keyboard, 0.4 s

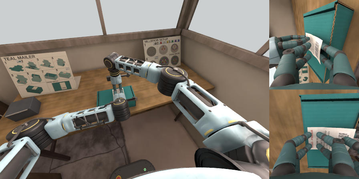R -117 455 437, -1 100 4, 25 4 -97, 11, tips 19 -14 131, 19 14 131, -19 14 131, -19 -14 131. L -97 443 360, -20 58 79, 15 81 -57, 19, tips 18 20 131, 19 -15 131, -19 -16 130, -19 19 131. Base. Camera 1355, 0 72 69, 100 0 0

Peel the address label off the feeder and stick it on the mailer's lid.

R> z3 ring 0 -1 1 L> d1 r1 s5 x19 thumb 0 -12 -4 index 0 15 -6 middle 0 15 -6 ring 0 -18 -6
